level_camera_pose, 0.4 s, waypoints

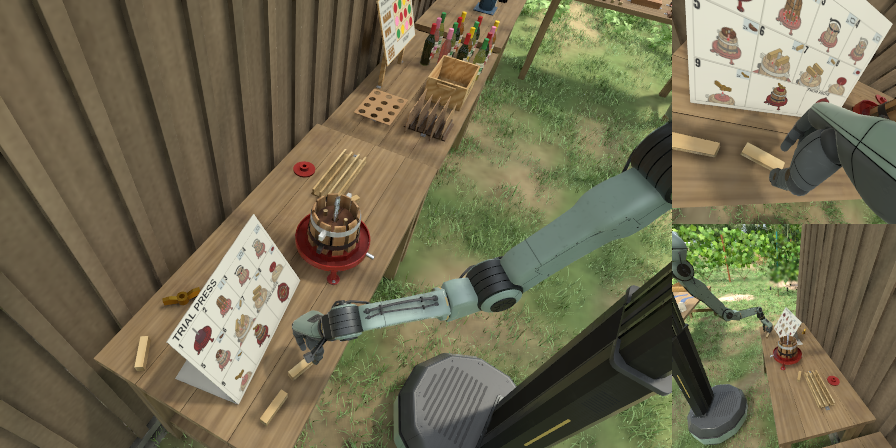R 18 1078 468, 8 98 -20, -62 20 76, 20, tips 19 29 149, 20 83 150, 8 52 90, -13 49 79. Base. Camera 1158, 6 75 65, 100 -8 0
R504769367508598480438520576020t500500500i500500500m500500500r500500500 B500500500

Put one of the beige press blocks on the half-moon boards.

R504773367508598480438520576022t500499500i500501500m500500499r500500499
